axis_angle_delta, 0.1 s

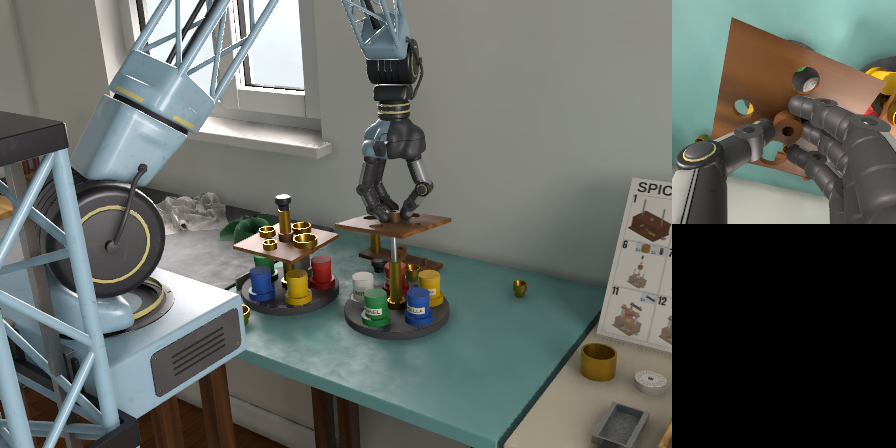R 708 1 224, -5 -3 -100, -24 97 -1, 24, tips 0 -21 175, 30 13 176, 0 27 179, -30 14 176. Camera -401 -733 713, 73 58 -36, 61 -79 -5

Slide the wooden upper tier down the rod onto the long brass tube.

position: 0.0 0.0 -0.1; rotation: -0.38 -0.92 0.03 0.2; gripper: 0.9; thumb: 0.0 1.2 -0.4; index: 0.0 0.0 0.0; middle: 0.0 -1.4 -0.3; ring: 0.0 -0.1 0.0
